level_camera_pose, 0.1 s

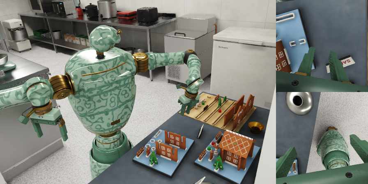R -394 549 724, 0 100 0, -96 0 29, 110. L 204 723 1080, -20 97 14, 87 11 48, 30. Base. Camera 871, -4 47 88, 100 9 0
R401637431500600500404500529110 L551681520480597514587511548030 B500500500

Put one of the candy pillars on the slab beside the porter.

L555682528484598512594512533030
